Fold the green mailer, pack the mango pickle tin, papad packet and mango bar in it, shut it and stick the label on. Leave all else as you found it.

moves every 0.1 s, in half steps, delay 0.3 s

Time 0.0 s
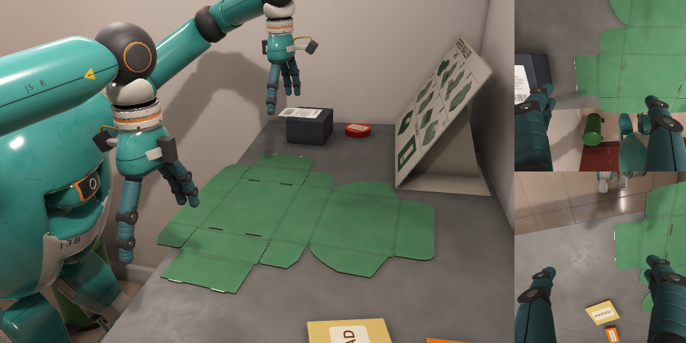C527 R463582374500600500540500592126t500425646i512574647m488574647e404537332 L513573487500600500460500408126t500575645i512426647m488426647e470536544

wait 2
L499502497499500502500
L496504494497498503500
L493504490493498506500
L490506489490496507500
L488508483488494508500
L483508479484494510500
L480508476481494513500
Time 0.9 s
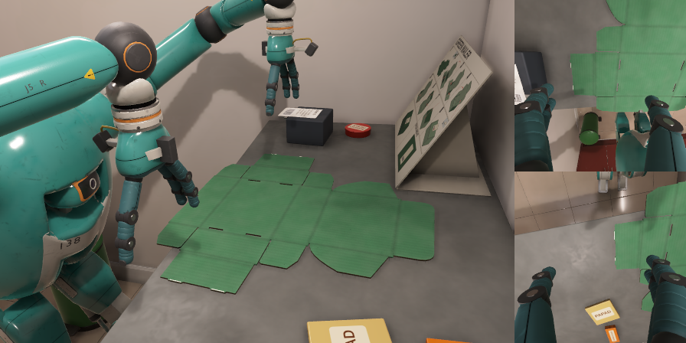C527 R463582374500600500540500592126t500425646i512574647m488574647e404537332 L511574485496600495462494408126t500575645i512426647m488426647e470537545

L479508473479492517500
L477506469478488519500e496504509
L475502464475486521500e492504512
L474498461472486522500e494508513
L474494461470482526500e496512514
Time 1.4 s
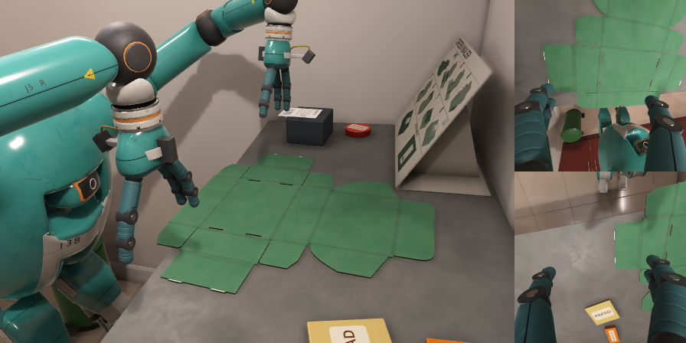C527 R463582374500600500540500592126t500425646i512574647m488574647e404537332 L506576478485597480470476408126t500575645i512426647m488426647e470539546

L473488459469480530500e493512515
L475482460469478534500
L477474459468474536500
L484466459466470540500
L489458462465470543500
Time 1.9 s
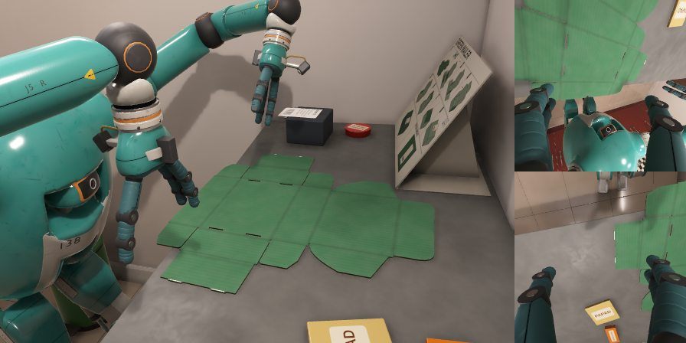C527 R463582374500600500540500592126t500425646i512574647m488574647e404537332 L498574467469582452494448415126t500575645i512426647m488426647e468541550

L500452467465468548500
L509448471465464552500
L519444478465462557500
L531442486466462559500e485508517
L545442494466462564500
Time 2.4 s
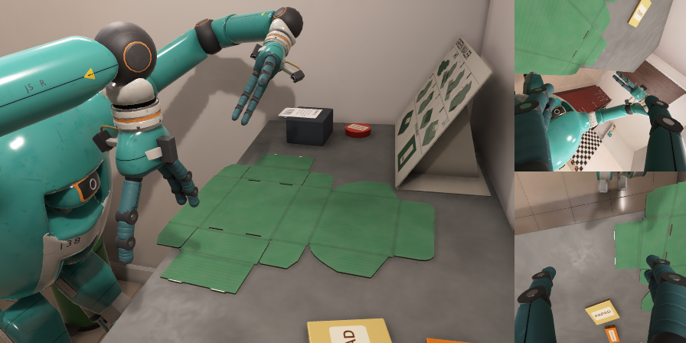C527 R463582374500600500540500592126t500425646i512574647m488574647e404537332 L495562455461546420542432440126t500575645i512426647m488426647e466546554

L557444505466460568500
L568452516467460571500
L574456525465462570500
L576462535465464570500
L577470542466466568500
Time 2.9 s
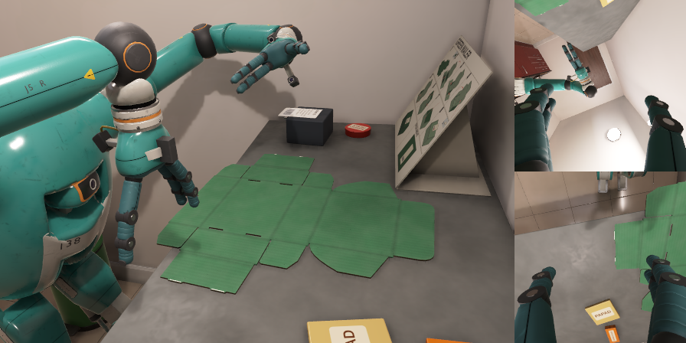C527 R463582374500600500540500592126t500425646i512574647m488574647e404537332 L508545453481499402591462483126t500575645i512426647m488426647e463549559

L573478547466468564500
L567482551466472559500
L558484551468476556500
L546484548468478551500
L533486542470480546500
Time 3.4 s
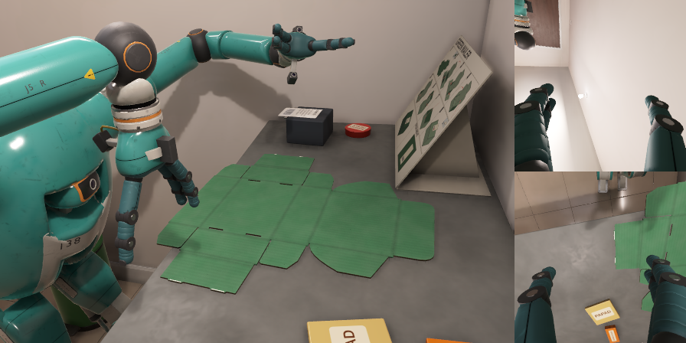C527 R463582374500600500540500592126t500425646i512574647m488574647e404537332 L529536464524470408595525516126t500575645i512426647m488426647e458553564

L524488538474484541500
L516490532476488537500
L509492524480492535500e482500509
L501496516484494534500e482498509
L498506510490496535500e482498509
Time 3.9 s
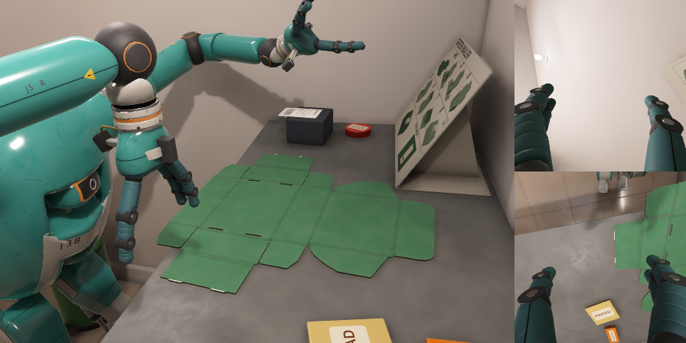C527 R463582374500600500540500592126t500425646i512574647m488574647e404537332 L541532476554465423570569518126t500575645i512426647m488426647e452555569

L493514501499500535500
L492526490512504536500
L491536482524510533500
L488542479534512527500e505492494
L487540481539516520500e510488492
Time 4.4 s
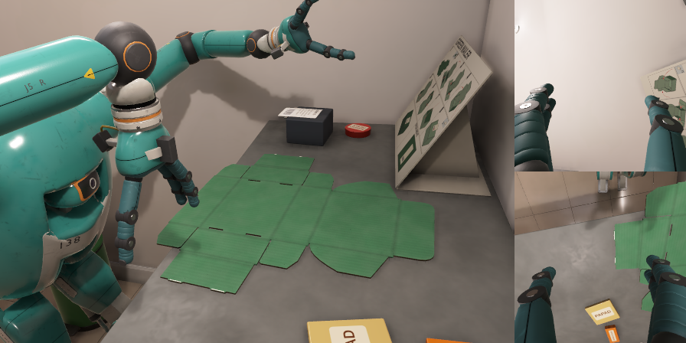C527 R463582374500600500540500592126t500425646i512574647m488574647e404537332 L540534478566480428543589514126t500575645i512426647m488426647e448555571

L487544485541518517500
L485538493539518511500
L485540500540518510500
L483536503539520511500
L481534507537520511500
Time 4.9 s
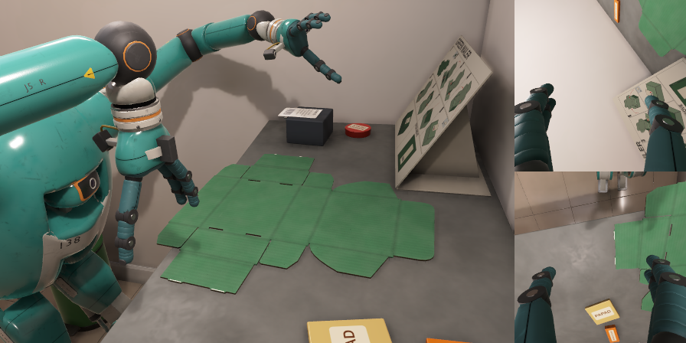C527 R463582374500600500540500592126t500425646i512574647m488574647e404537332 L537547474556519419528587540126t500575645i512426647m488426647e449553570

L479530512533520509500
L475528515531520510500
L475524517529520509500
L475520517527520508500
L474516519526520510500
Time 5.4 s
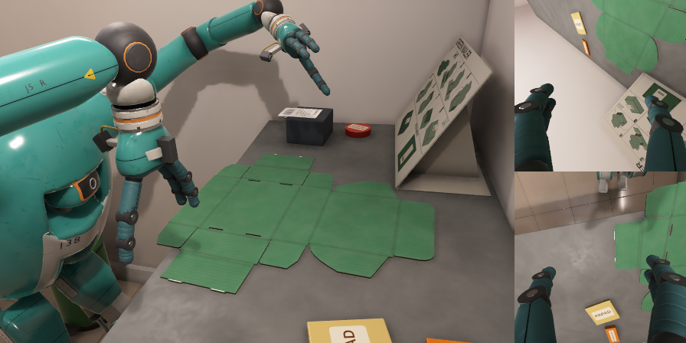C527 R463582374500600500540500592126t500425646i512574647m488574647e404537332 L531557476538550422531572562126t500575645i512426647m488426647e454551567

L473514521524520511500
L475512521520520509500
L477510522518518508500
L476508520516518508500e515502491
L478506519515518507500
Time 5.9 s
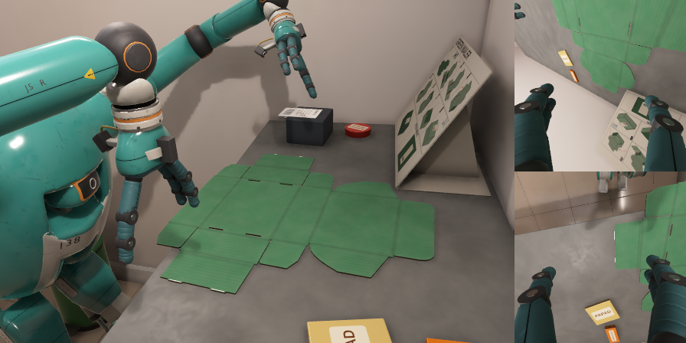C527 R463582374500600500540500592126t500425646i512574647m488574647e404537332 L523562481519570431539559571126t500575645i512426647m488426647e457550564

L481506518514516509500
L482500516512514508500
L483502514511512505500
L485502513507510503500
L488500512507508503500
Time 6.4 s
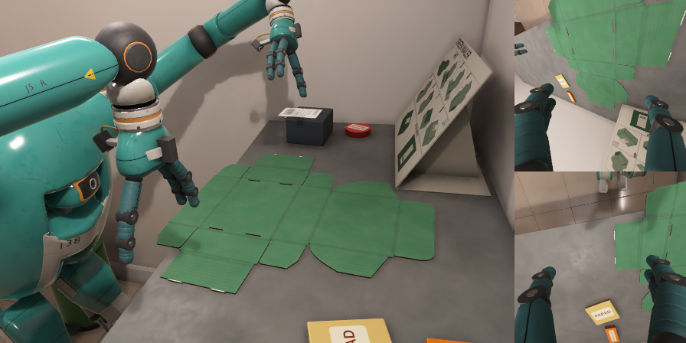C527 R463582374500600500540500592126t500425646i512574647m488574647e404537332 L517564487503580440547552572126t500575645i512426647m488426647e460550562

L490500511505506504500
L495500506503504503500
L496500505504504502500
hold
L500500500500500500500
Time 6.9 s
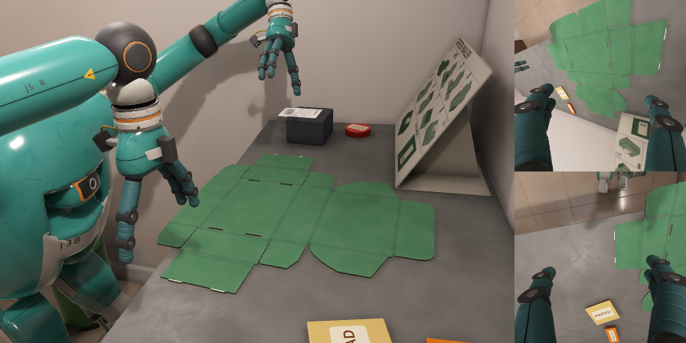C527 R463582374500600500540500592126t500425646i512574647m488574647e404537332 L513564490496584445551549571126t500575645i512426647m488426647e461550561

hold
hold
R507502499501500498500t500501500i500499500m500499500 L497508497t500499500i500501500m500501500
R540512490510500487500t500509500i500491500m500491500 L489540475t500491500i500509500m500509500
R575522480520500476500t500512500i500488500m500488500 L482574454t500488500i500512500m500512500
R591528474524500472500t500511500i500489500m500489500 L479590446t500489500i500511500m500511500
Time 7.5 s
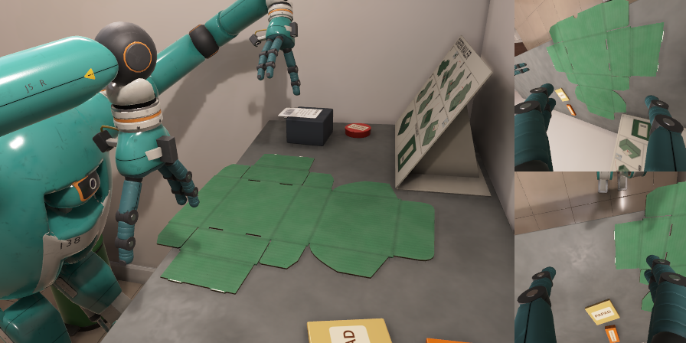C527 R463582374500600500540500592126t500425646i512574647m488574647e404537332 L513564491495584446551549571126t500575645i512426647m488426647e461550561

R593530475524502472500t500508499i500490499m500490499e504534486 L477592445t500492500i500511500m500511500
R593528475525502470500t500507500i500489500m500489500e503532488 L475590444t500493500i500511500m500511500
R595528476523500469500t500506500i500489500m500489500 L478584448t500494500i500511500m500511500
R595530476523500469500t500506500i500488500m500488500 L486552467t500494500i500511500m500511500
R587528479522502471500t500507500i500489500m500489500 Lt500494500i500511500m500511500
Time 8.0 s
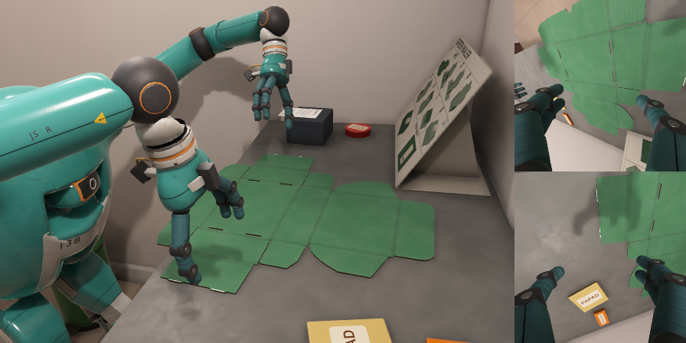C527 R485589369521596519538474589101t500439646i512558647m488558647e405544329 L507585478495584446551549571102t500561646i512442647m488442647e460552563

R554518488516502481500t500508500i500489500m500489500 Lt500493500i500511500m500511500
R520506496t500508500i500488500m500488500 L499498502t500492500i500511500m500511500
Rt500508500i500488500m500488500 Lt500491500i500512500m500512500
Rt500509500i500488500m500488500 Lt500491500i500512500m500512500
Rt500509500i500489500m500489500 Lt500491500i500512500m500512500
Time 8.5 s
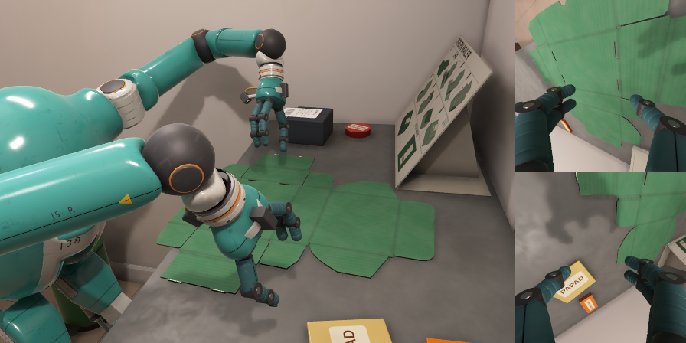C527 R505594364542584535530451582072t500451646i512540647m488540647e409555327 L505594472495584446551549571073t500550646i512460647m488460647e461553562

Rt500510500i500495500m500495500 Lt500491500i500506500m500506500
Rt500512500i500496500m500496500 Lt500489500i500505500m500505500
Rt500512500 Lt500488500 B496501503
Rt500506498i500493498m500493498 Lt500497499i500504499m500504499 B485502514
Rt500503500i500499500m500499500 Lt500489496i500510497m500510497 B470504528
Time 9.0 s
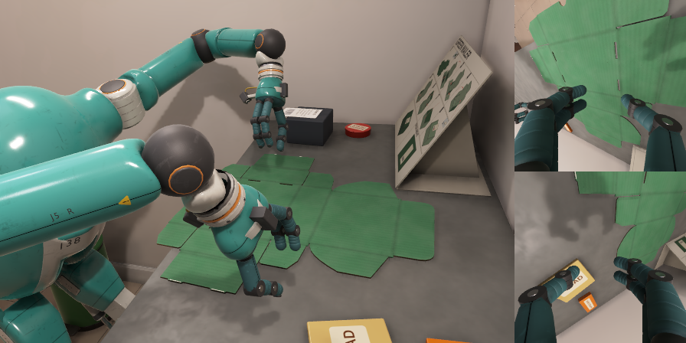C527 R505595364542584534530451582047t500463646i512527647m488527647e409555327 L505594472495584446551549571048t500538646i512473647m488473647e461553562

Rt500502500 Lt500496500i500500499m500500499 B460505538
Li500497501m500497501 B459505538
Rt500502500 B469504529
R504504495500500500500 B485502514
Li500499500m500499500
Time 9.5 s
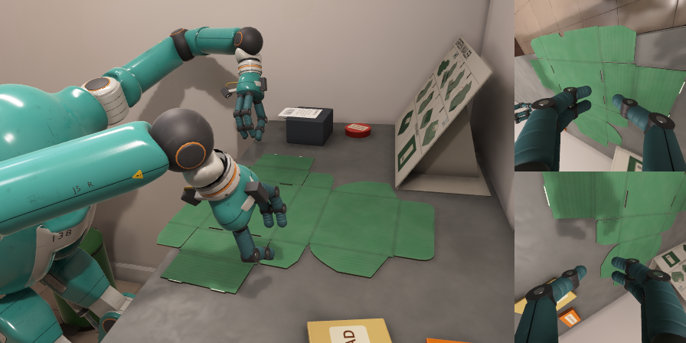C527 R501594384539584538523451584035t500472646i512525647m488525647e409555336 L491594492500584446544549575030t500526645i512479645m488479645e444553574

hold
hold
hold
R497498501
hold
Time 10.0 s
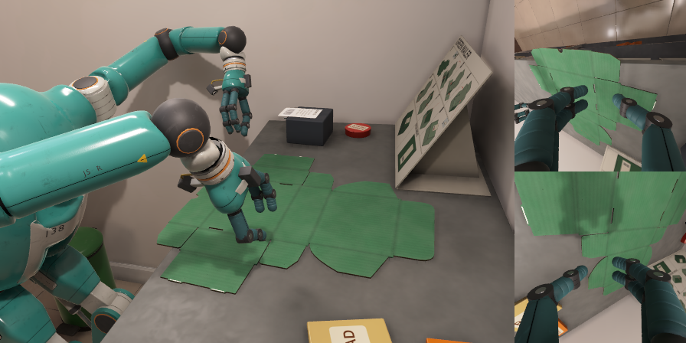C527 R499595391537584539519452585035t500473645i512525647m488525647e408555343 L485595499502584446541549577035t500526646i512474647m488474647e430553582

hold
R496532500 L502532496
R492562503 L502562492
R492576503 L502574490
R492570503 L504570491
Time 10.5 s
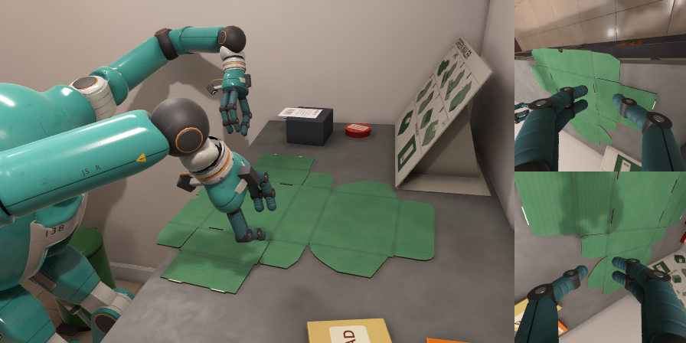C527 R499595392537584539519452585035t500473645i512525647m488525647e408555343 L485595499502584446542549577035t500526646i512474647m488474647e430553582

R493556501e493514492 L503556495
R496538500e498510495 L502540496
R497518501e498506499 L501520498501502498500
L498508499
Lt500503500
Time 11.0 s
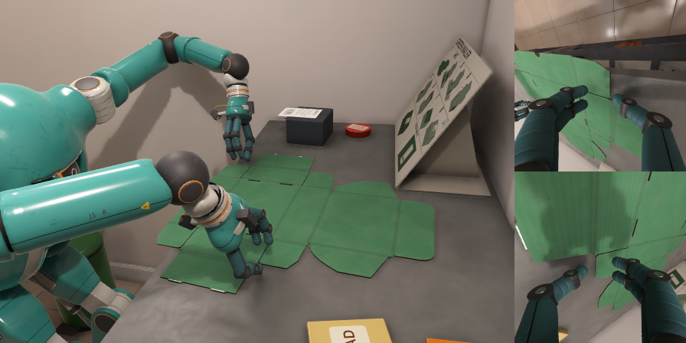C527 R496613392537584539519452585035t500473645i512525647m488525647e407563340 L486613496502584445541549577034t500525646i512474647m488474647e432556582

Rt500498501 Lt500504501
R499504502 L500506496t500505501
R489506506t500497501 L506506483
R479506508 L511506467t500505501
R483508499 L506506468499498502500t500506502
R492508488502498501500t500496501 L497506474
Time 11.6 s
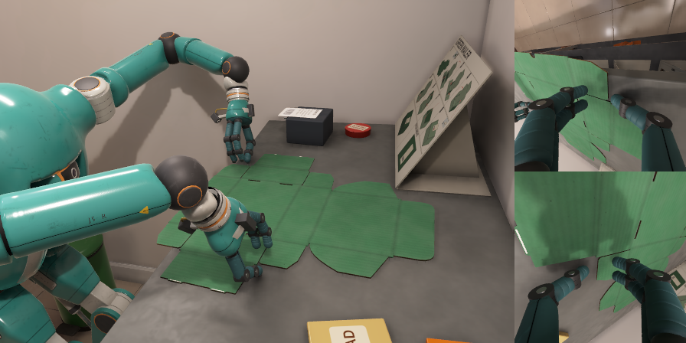C527 R496614392538584539519452585033t500475645i512525647m488525647e406563340 L486613496502584446542548577032t500524645i512474647m488474647e433556582

R497506479 L490506473499498502500t500507502
R499504469499496502500t500493502 L486508467499498502500
R498506457499494502500 L479508455499496502500
R497506446499494502500t500492502 L472510441499494502500
R495506438499494502500 L468510435499494502500
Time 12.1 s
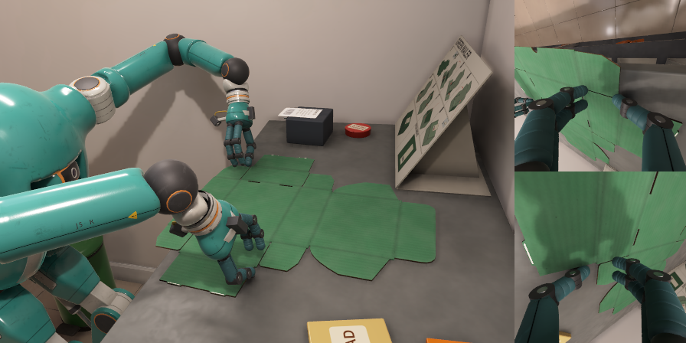C527 R493614391537584540518451585031t500477645i512525647m488525647e403563338 L486613489503584446541548578035t500526645i512474647m488474647e437557579

R496506441500494500500t500492502 L471510438499494502500e527496475
R499506455500496500500t500491502 L478510452498494504500t500504502e523500480
R500508471 L484510468e515502487
R500508485499498502500t500491502
Rt500490502 L495510491
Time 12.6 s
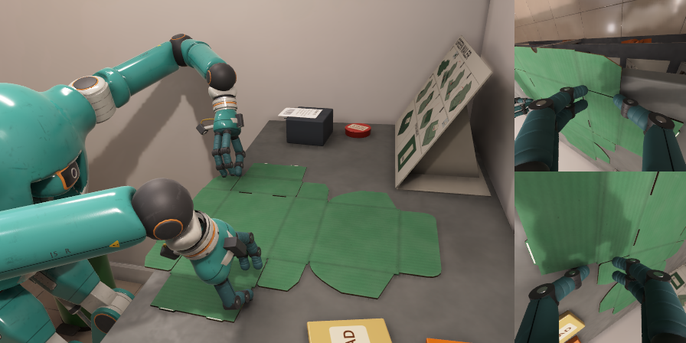C527 R492614377535584542513451586032t500476645i512525647m488525647e400565335 L480613475507585447537547580036t500527645i512474647m488474647e443557574

Lt500503502
hold
R501502498t500489501 L497506497t500508501i500496500m500496500
R502472501501504503500e500480504 L501476498499504502500t500518500i500487500m500487500e500500500
R500438509501510503500t500490501e497464505 L507444499500510500500t500529499i500479500m500479500e499488497
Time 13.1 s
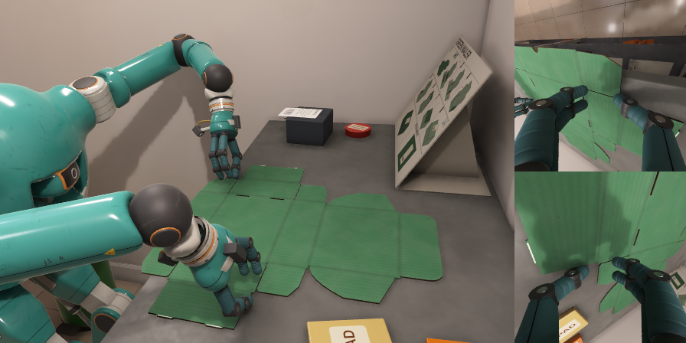C527 R492614375534584542512451587033t500475645i512525647m488525647e399565334 L478613473507584447536547580036t500528646i512474647m488474647e445557572

R486424531503528503500t500501500 L521430483503528493500t500520499i500481500m500481500
R466438550504544506500t500506500 L533442462508546488500t500507499
R455464559507556508500t500508499 L539468443511554485500
R450488561509560509500 L540490433514556484500t500497500
R445498563508562510500 L538502432514558484500t500498500
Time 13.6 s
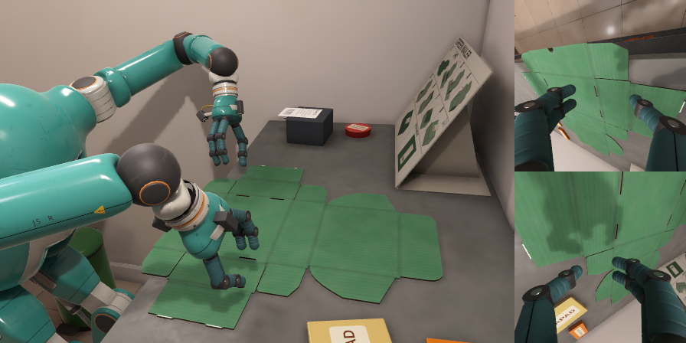C527 R490601379538584538526451583041t500466646i512525647m488525647e398559335 L481602470502585448550544575080t500553646i512455647m488455647e446555570

R444500564508562510500e499466511 L538504432512558484500e550502397
R446502565508564510500 L539504430513558482500
R444500569508566510500 L540502428513560482500
R441502570508568510500 L541504426513562482500
R441502570508568510500 L542504424514564480500
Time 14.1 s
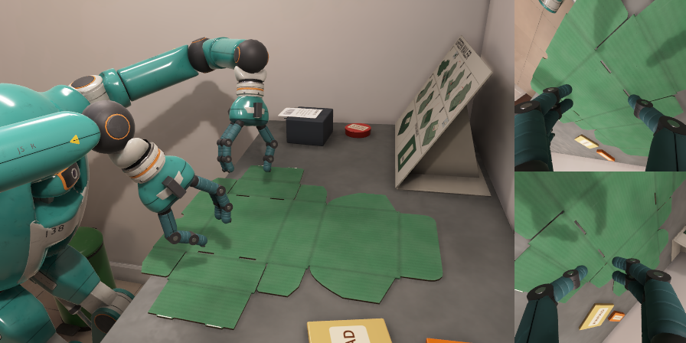C527 R476599396548586518570450552035t500473645i512525647m488525647e393550335 L492600453489591461587527541080t500550646i512452647m488452647e463556545

R442502568508568510500e558460564 L541504426514562480500
R445500567508566510500 L540502428513560482500
R445500567508566510500 L530502445509546485500
R444502569510568511500 L514502474504522491500
R455502554507554508500
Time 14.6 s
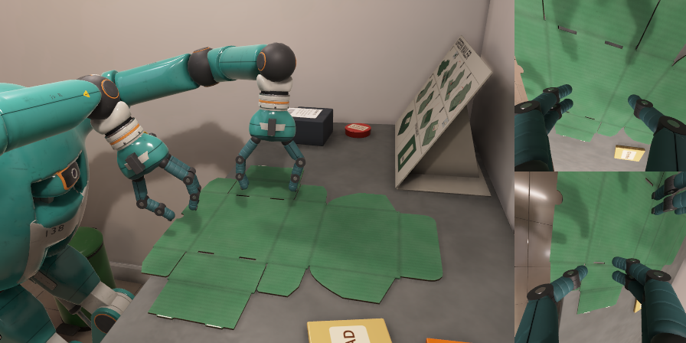C527 R460599414544589494589456497035t500473645i512525647m488525647e405541347 L503601433487597480599510486080t500550646i512452647m488452647e468557509

R479500526503526503500
R496500505
hold
hold
R502538501e510514502 L502528501
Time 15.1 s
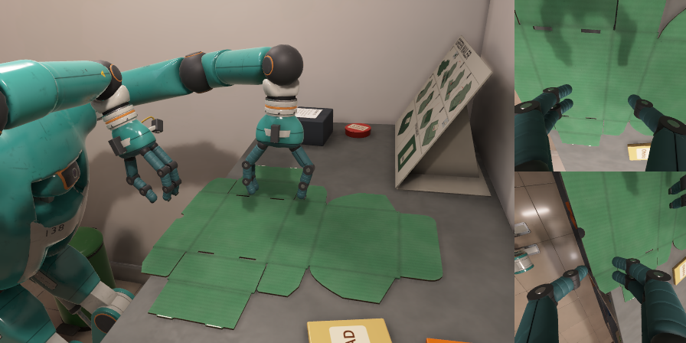C527 R449599426534592482582462457035t500473645i512525647m488525647e417534364 L506601428490598485596505471080t500550646i512452647m488452647e466557494

R502572501e520526505 L500554500
R500554500 L500562500
R500518500 L502552501e507520510
L499540502
L499528502
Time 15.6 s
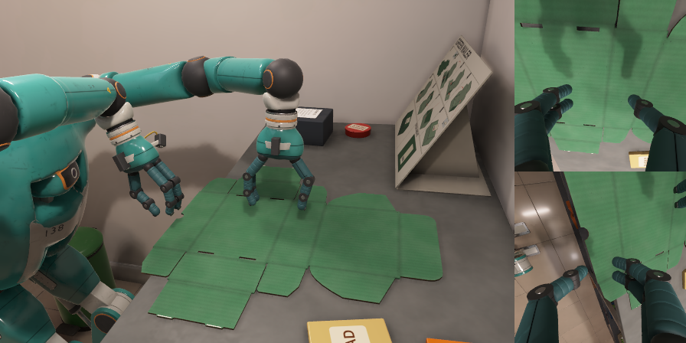C527 R449608426533593482582462457035t500473645i512525647m488525647e419537365 L506609428490598485596505471080t500550646i512452647m488452647e467560496

L500524500
L500532500502500501500
L500532500
L500532500
Li500501501
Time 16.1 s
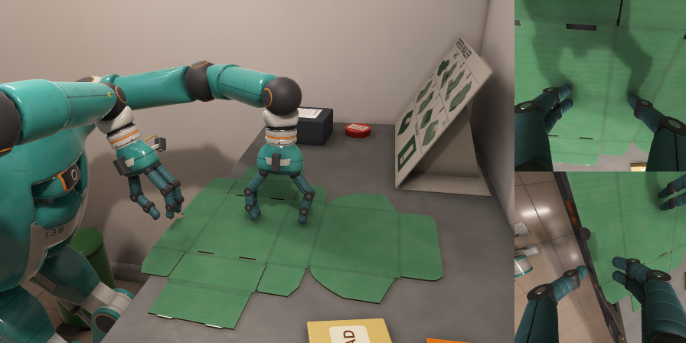C527 R449609426534593483582462457035t500473645i512525647m488525647e419539365 L506615428492598483596503472080t500549645i512452646m488452647e468563498

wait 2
Li500502501
R505500498 Lt500502501
R506502496
hold
R505502498
Li500502502
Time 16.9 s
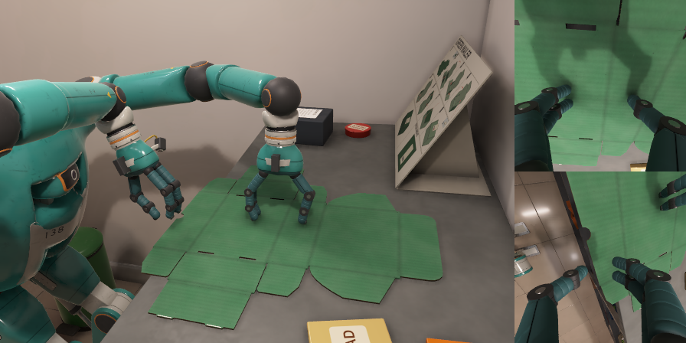C527 R449609426534593483582462457035t500473645i512525647m488525647e419539365 L506615428492598484596503472080t500548645i512451646m488452647e468563498

hold
R503512499 Li500503502
R505532498 Lt500502501
R509548495
R513550495
R520540494 Lt500502501i500502501
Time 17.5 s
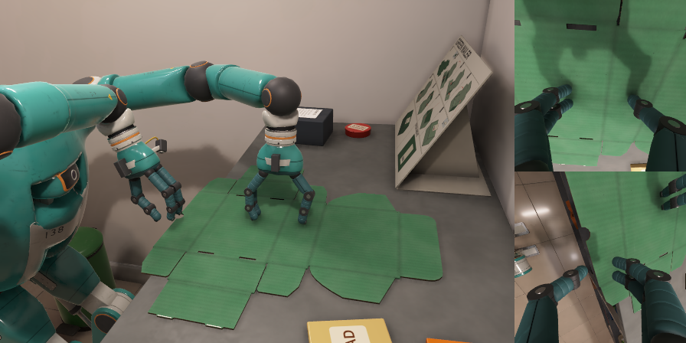C527 R450611426534592483582462457035t500473645i512525647m488525647e420539365 L506615428492598484596503472080t500549645i512452647m488452647e468563498

R531520490
R535508487
R534494489i500502501m500502501
R527478490500500500500m500503501
R520460494t500505499e487476499
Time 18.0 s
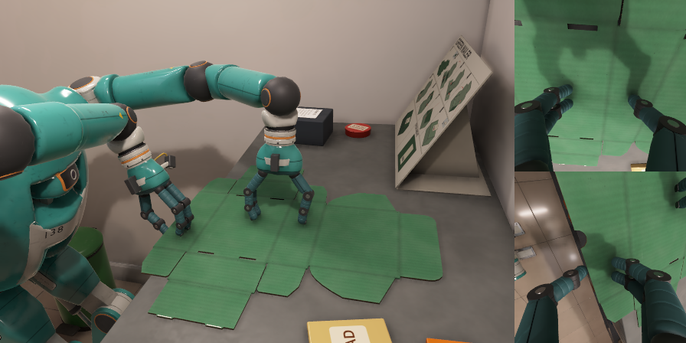C527 R455618424534592482582461457035t500472646i512524646m488523646e422545364 L505615428492598484596503472080t500550646i512453647m488452647e468563498

R520450494499500497500m500501500e485470500
R526450492498500495500t500509499e487474500
R533454491t500510499e489480499
R540458490498502495500t500511498 Li500501500
R545466488t500510498
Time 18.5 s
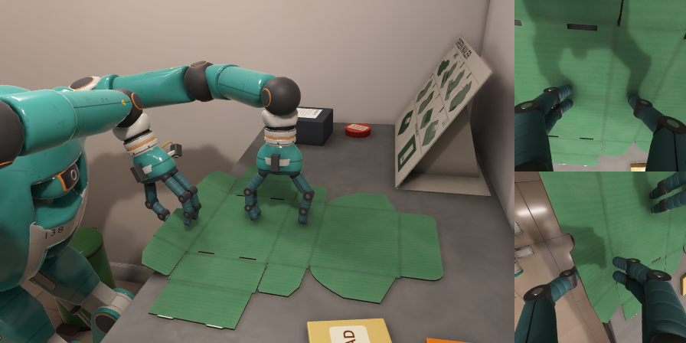C527 R458610423535592482582461458041t500467646i512526647m488526647e420542364 L506615428492598484596503472080t500549646i512453647m488452647e468563498

R549474485498500495500t500510498
R554482483t500509498
R556492484 Li500501501
R554500483
R554510483
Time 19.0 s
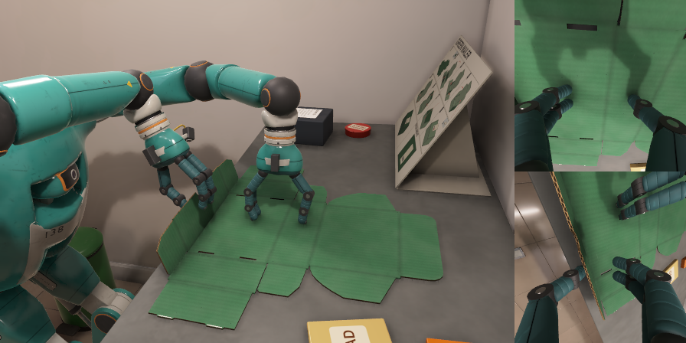C527 R468601420538590480580457458036t500473646i512526647m488526647e419539364 L506615428492598484596503472080t500549646i512452646m488452647e468563498

R551520484t500507498 Lt500502500
R549528485e509514504
R538528489
R524518491t500504499
hold
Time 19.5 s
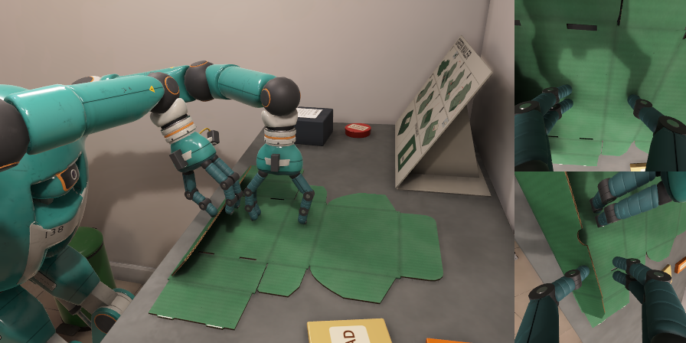C527 R480604417538590480580457458033t500476645i512526647m488526647e421543365 L506615428492598484596503472080t500549646i512452646m488452647e468563498

R519516493 Li500499501
Rt500505500 Lt500499500
R512502497494502489500 Li500498502
R502472501486502469500
R486446502484500464500t500506500 Lt500499501
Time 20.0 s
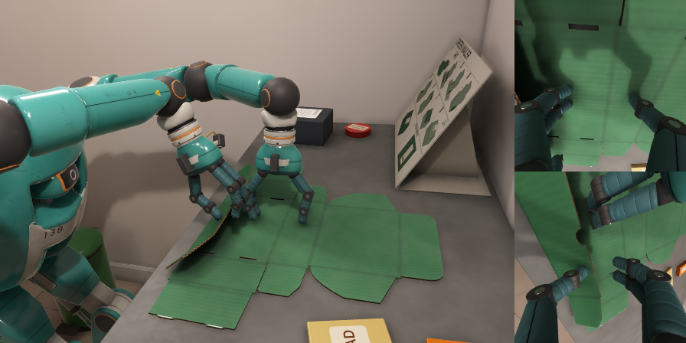C527 R482605416538591481581458459035t500474644i512526647m488526647e422543365 L505615428492598484596503472081t500551645i512454646m488452647e468564498

R462430500493494477500 Li500499501
R447440486507480494500t500500501e442470444
R441470466521462507500t500496501e415500399
R442496449528448515500e394532376
R445510444530444516500t500496500e385548383
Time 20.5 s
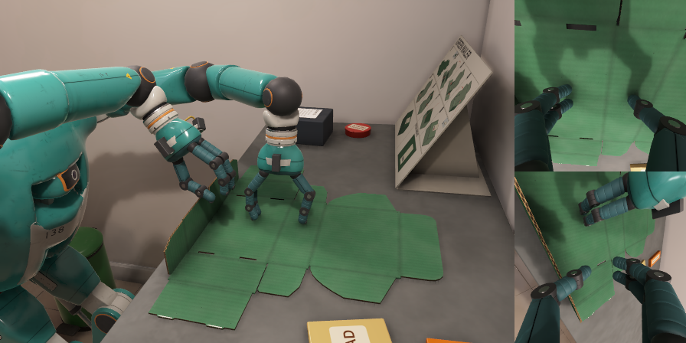C527 R477592416555580477572440465030t500479645i512526647m488526647e418537364 L506615428492598484596504472080t500549645i512452647m488452647e468563497

R446516444531444514500
R449520443531444514500
R456532447529448513500
R472550456524460511500
R487566470516474508500
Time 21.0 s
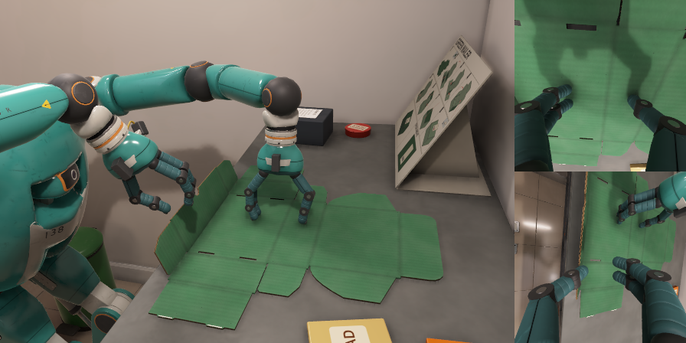C527 R460592404545586523589456491035t500474646i512526647m488526647e390544336 L506615428492598484596503472080t500549645i512452647m488452647e468563498

R501572483507486503500 Lt500501501
R506558492
R505530498
hold
hold
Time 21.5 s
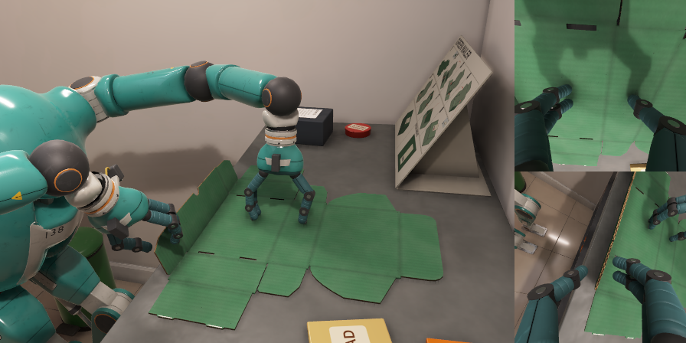C527 R454607397530583547592462510035t500473646i512526647m488526647e376555327 L506615428492598484596503472080t500549645i512452647m488452647e468563498

hold
R523496489
R544488481500498500500e524492509
R552486482495488497500e538494513
R553488489490476493500e546500515
R555496495488470492500 Li500500501
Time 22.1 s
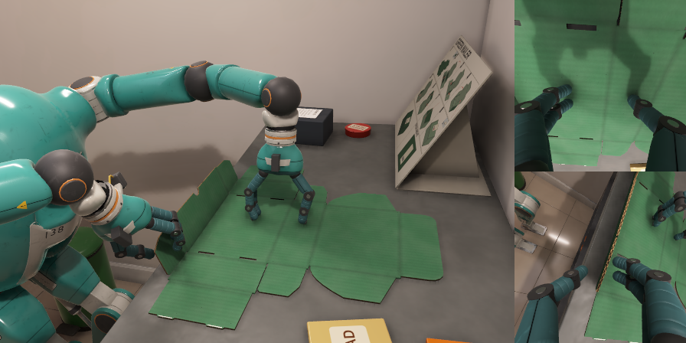C527 R455608396530583546592462510035t500473646i512526647m488526647e377556327 L506615428492598484596503472080t500549646i512452647m488452647e468563498

R556502502487470490500 Li500501500
R553506509487468490500 Lt500502501i500501500
R547506517487468490500 Li500501500
R541504526489466490500t500502500 Li500500501
R535504534489466490500 Li500500501
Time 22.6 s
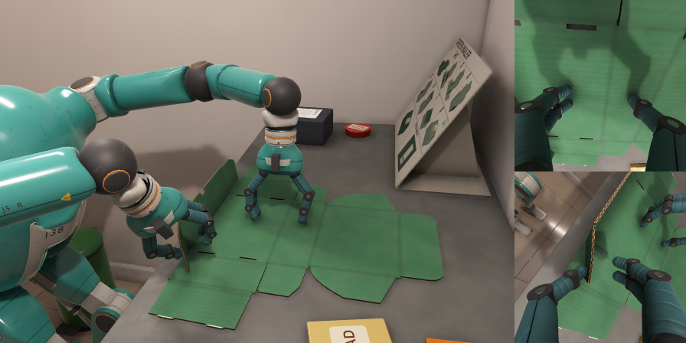C527 R469606394525586545585458532036t500472646i512526647m488526647e390556331 L506615428492598484596503472080t500549646i512452647m488452647e468563498

R530504540491468491500 Lt500502500
R524504544490470493500e544494534
R518502548490474498500 Li500501501
R510498551492480503500t500501499
R499498550494482504500
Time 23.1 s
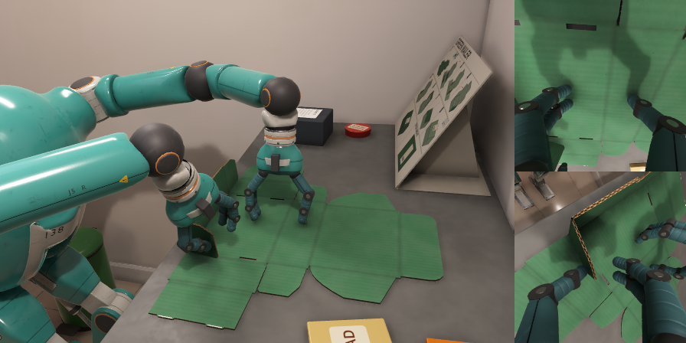C527 R479606403518589543564457563035t500474646i512526647m488526647e406557341 L506615428493598484596503472080t500549646i512451646m488452647e468563498

R491498549496482505500
R481498546496482505500
R474498541497484503500
R468502536498486504500
R466504531500488504500e502492505
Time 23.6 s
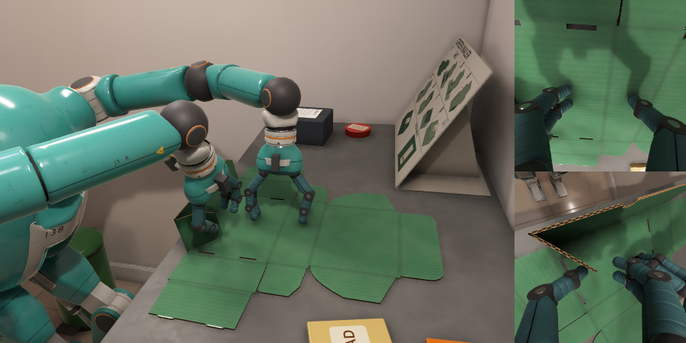C527 R479606415508591540552462577035t500474645i512526647m488526647e414556348 L506615428492598484596503472080t500549645i512452646m488452647e468563498

R478504519501492503500 Lt500503501i500501501
Rt500500501
hold
Rt500499501
hold
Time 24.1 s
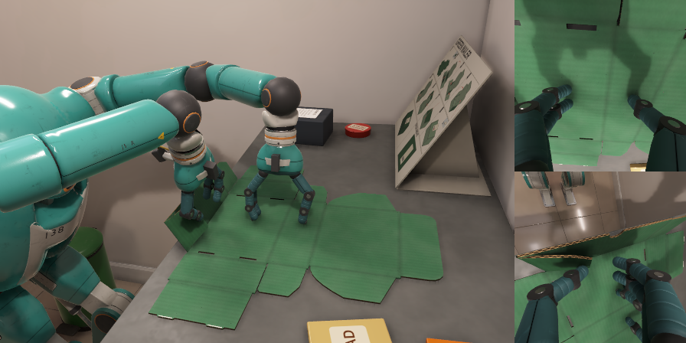C527 R470605424502592539543465583034t500474645i512526647m488526647e416555351 L506615428492598484596503472080t500549645i512452646m488452647e468563498

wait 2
R503506497t500499500
hold
Rt500498500
R504502500
Lt500503500
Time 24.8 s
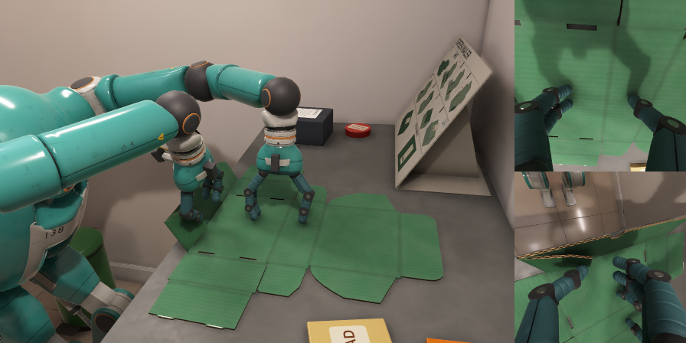C527 R470606424501592539543464583035t500474646i512526647m488526647e416555351 L506615428492598484596503472080t500549646i512452646m488452647e468563498

R510492493500502500500
R524474480501508498500
R537456468501512498500
R539446459503516497500
R536446446505514494500t500501500 Li500501502
R534452427508508488500
R533468414511496481500e462504463
